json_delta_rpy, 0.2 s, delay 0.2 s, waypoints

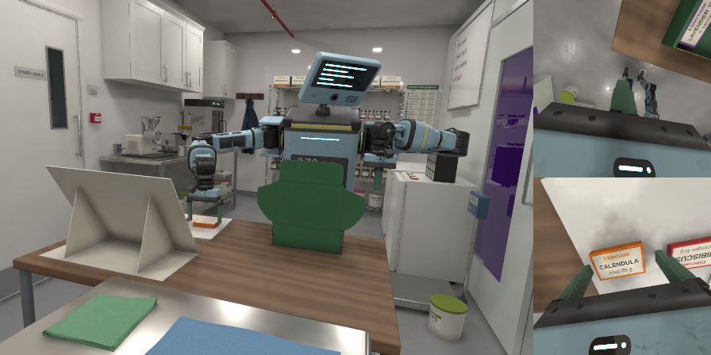R 494 -400 897, 0 0 -100, 3 -100 0, 110. L 365 238 1057, -1 0 -100, 0 -100 0, 0. Base. Camera 1628 86 1280, -96 -21 -17, -22 97 4

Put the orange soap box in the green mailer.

{"right": {"position": {"x": 0.1, "y": -0.5, "z": -11.5}, "rotation": {"roll": 0.0, "pitch": 0.0, "yaw": -0.5}}, "left": {"position": {"x": -0.7, "y": -0.8, "z": 0.2}, "rotation": {"roll": 0.1, "pitch": -0.7, "yaw": 0.0}}, "base": {"forward": 0.2, "left": 0.1, "turn_left": 0.0}}
